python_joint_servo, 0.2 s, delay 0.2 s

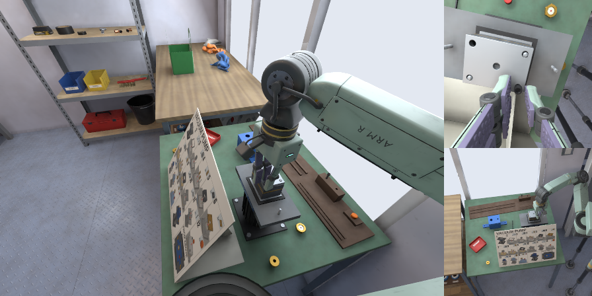R joints 89 106 -59 129 -58 102 -69, 517 -105 232, 0 0 -100, -89 -45 0, 16. Torso joints 609. Base. Head 0 42. Camera 240 0 585, 74 0 -67, 0 -100 0
arm.servo_j([1.561, 1.846, -1.033, 2.251, -1.008, 1.783, -1.204])
arm.gripper.move(0.016)
torso.move(0.609)
base.move(0.000, 0.000, 0.000)
head.move(0.001, 0.734)

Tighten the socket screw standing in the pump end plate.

arm.servo_j([1.572, 1.829, -1.027, 2.256, -1.013, 1.796, -2.144])
arm.gripper.move(0.000)
torso.move(0.611)
